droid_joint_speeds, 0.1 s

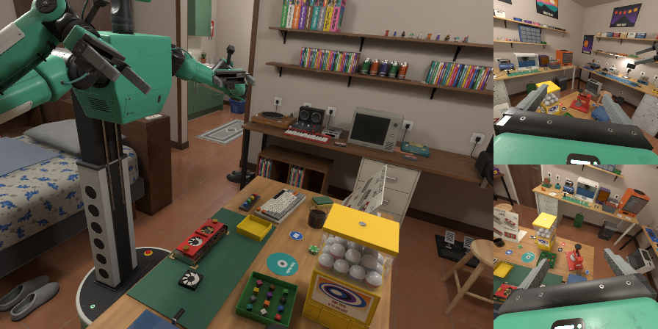R joints -1 74 44 142 -111 87 17, 447 -427 664, 87 -4 -50, 17 -92 36, 110. L joints 53 52 -51 144 28 -42 -135, 484 55 610, 64 -77 -7, -77 -63 -7, 110. Torso joints 847. Camera 874 -906 773, -29 86 -41, 93 36 8

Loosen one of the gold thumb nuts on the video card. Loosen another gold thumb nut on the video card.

[0.00, 0.03, -0.03, 0.00, -0.01, -0.02, 0.02, 0.00, -0.01, 0.01, 0.00, -0.01, 0.01, 0.03, 0.00, 0.00, 0.000]
